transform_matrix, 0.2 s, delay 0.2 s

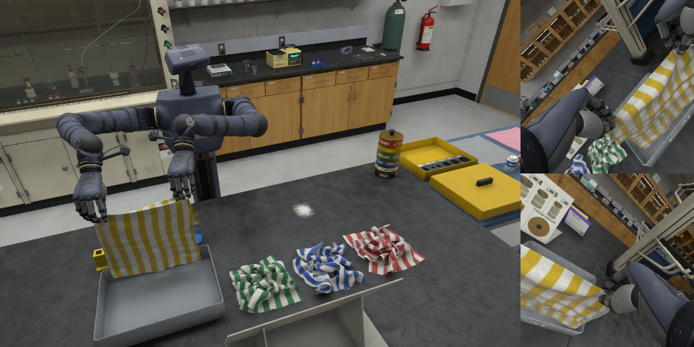R 727 -262 295, 20 0 -98, 98 4 20, 0, tips 17 38 125, 23 51 126, 3 52 125, -13 47 122, -28 49 109. L 693 -35 313, 19 -3 -98, -96 20 -19, 0, tips 16 -40 125, 22 -53 126, 4 -51 125, -13 -47 122, -28 -49 110. Base. Camera 1571 99 899, -84 11 -52, 17 98 -5
right matrix: -0.043 0.978 0.203 0.727 0.999 0.043 0.001 -0.262 -0.008 0.202 -0.979 0.295; gripper: 0.000; thumb: 0.017 0.038 0.125; index: 0.023 0.051 0.126; middle: 0.003 0.052 0.125; ring: -0.013 0.047 0.122; little: -0.028 0.049 0.109
left matrix: -0.204 -0.960 0.191 0.693 -0.979 0.201 -0.033 -0.035 -0.007 -0.193 -0.981 0.313; gripper: 0.000; thumb: 0.016 -0.040 0.125; index: 0.022 -0.053 0.126; middle: 0.004 -0.051 0.125; ring: -0.013 -0.047 0.122; little: -0.028 -0.049 0.110
base: 0.000 0.000 0.000

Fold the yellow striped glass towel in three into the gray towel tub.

right matrix: -0.043 0.978 0.203 0.726 0.999 0.043 0.003 -0.262 -0.006 0.202 -0.979 0.279; thumb: 0.018 0.062 0.114; index: 0.020 0.039 0.120; middle: 0.004 0.046 0.122; ring: -0.013 0.048 0.122
left matrix: -0.204 -0.960 0.190 0.692 -0.979 0.200 -0.041 -0.035 0.002 -0.194 -0.981 0.297; thumb: 0.017 -0.063 0.115; index: 0.020 -0.039 0.121; middle: 0.005 -0.046 0.123; ring: -0.013 -0.046 0.121; little: -0.027 -0.049 0.110
base: 0.000 0.000 -0.001
